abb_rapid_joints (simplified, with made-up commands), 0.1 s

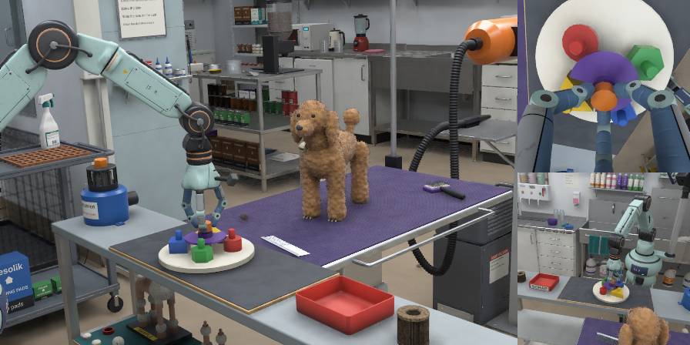R joints 7 33 89 2 51 168, 537 -69 95, 1 1 -100, -100 -7 -1, 26, tips 0 -21 147, 19 10 146, -18 11 146. Torso joints 285. Base. Camera 40 -1560 597, 39 89 -24, 91 -41 -5
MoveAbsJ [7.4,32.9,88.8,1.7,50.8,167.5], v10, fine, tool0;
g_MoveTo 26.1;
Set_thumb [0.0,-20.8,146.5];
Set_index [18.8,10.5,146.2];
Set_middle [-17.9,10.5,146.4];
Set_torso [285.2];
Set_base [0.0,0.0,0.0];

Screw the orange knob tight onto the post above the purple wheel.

MoveAbsJ [7.4,32.9,88.9,1.7,50.7,167.0], v10, fine, tool0;
g_MoveTo 11.4;
Set_thumb [0.0,-13.8,143.5];
Set_index [9.8,7.5,142.2];
Set_middle [-9.9,4.5,142.4];
Set_base [-0.1,0.2,0.0];
